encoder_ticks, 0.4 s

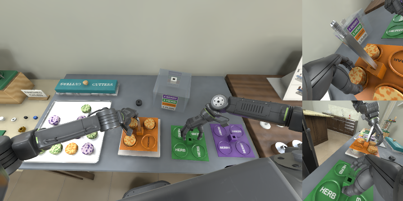R joints 31 73 -67 105 117 -56 -57, 301 -255 58, -45 14 -88, 30 95 0, 53, tips 12 6 104, 20 72 106, 6 72 105, -9 34 55, -18 34 49. L joints 56 33 -90 111 28 -56 50, 439 0 72, 0 -1 -100, -76 64 -1, 49, tips 12 -9 104, 20 -70 105, 5 -70 105, -8 -35 51, -18 -34 46. Torso joints 833. Base. Camera 125 -19 654, 58 -14 -80, -24 -97 0
2398,2880,1284,3240,3377,1408,1399,53,12,6,104,20,72,106,6,72,105,-9,34,55,-18,34,49,2680,2423,1028,3310,2372,1408,2614,49,12,-9,104,20,-70,105,5,-70,105,-8,-35,51,-18,-34,46,833,0,0,2048

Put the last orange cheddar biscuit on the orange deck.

2398,2880,1284,3242,3376,1409,1401,53,13,7,104,20,72,106,6,72,105,-9,34,55,-18,34,49,2728,2515,1049,3408,2449,1393,2561,74,12,4,104,20,-83,105,5,-82,105,-8,-34,55,-18,-34,47,833,0,0,2048
